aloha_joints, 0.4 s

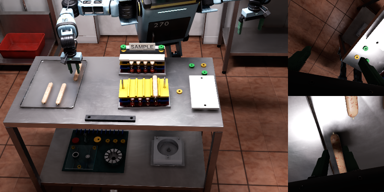R joints 112 111 -94 109 -91 84 14, 269 -612 61, -1 1 -100, -27 -96 0, 32. L joints 140 60 -88 102 108 -110 49, 453 343 292, 1 0 -100, 7 -100 0, 110. Torso joints 427. Base. Camera 1788 -500 1228, -71 14 -69, 22 98 -3
[2.436, 1.048, -1.532, 1.779, 1.882, -1.924, 0.864, 1.00, 1.950, 1.935, -1.635, 1.903, -1.585, 1.473, 0.241, 0.29, 0.427, 0.000, 0.000, 0.000]

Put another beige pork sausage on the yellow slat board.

[2.436, 1.048, -1.532, 1.779, 1.882, -1.924, 0.864, 1.00, 1.907, 1.941, -1.712, 1.908, -1.610, 1.358, 0.250, 0.26, 0.427, 0.000, 0.000, 0.000]
